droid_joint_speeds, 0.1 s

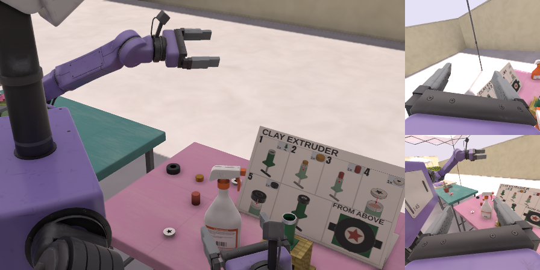R joints 142 123 42 138 127 72 -91, 335 -191 366, 14 99 -7, 99 -13 8, 94. L joints 151 102 55 134 42 47 4, 525 343 505, 98 -16 -7, -17 -89 -42, 94. Torso joints 738. Base. Camera 44 -737 875, 34 81 -47, 92 -39 0

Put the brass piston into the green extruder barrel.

[0.01, -0.01, -0.01, -0.01, 0.00, -0.01, 0.00, 0.00, -0.07, 0.00, -0.13, -0.06, -0.13, -0.03, 0.19, 0.43, 0.000, 0.000, 0.000, 0.00]
